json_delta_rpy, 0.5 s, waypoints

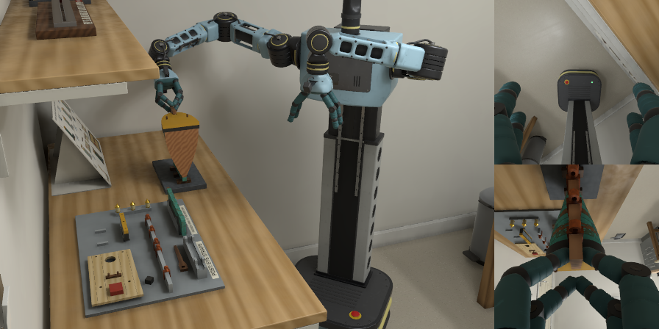R 388 -503 253, 51 54 -67, -71 71 3, 5, tips 18 -11 130, 19 10 130, -19 4 131, -19 -6 131. L 474 28 311, 0 0 -100, 0 -100 0, 112, tips 19 66 131, 19 -66 131, -19 -66 131, -19 66 131. Base. Camera 1850 479 822, -82 -40 -41, -43 90 -1

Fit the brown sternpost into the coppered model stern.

{"right": {"position": {"x": -0.7, "y": -0.2, "z": -13.4}, "rotation": {"roll": 0.1, "pitch": -0.3, "yaw": 0.0}, "grip": 0.00, "thumb": {"thumb_x": 1.0, "thumb_y": 18.0, "thumb_z": -9.0}, "index": {"index_x": -1.0, "index_y": -31.0, "index_z": -20.0}, "middle": {"middle_x": 0.0, "middle_y": -31.3, "middle_z": -22.4}, "ring": {"ring_x": 0.0, "ring_y": 31.1, "ring_z": -21.4}}, "left": {"position": {"x": -0.3, "y": 0.2, "z": 0.1}}, "base": {"forward": -0.2, "left": -0.1, "turn_left": 0.0}}
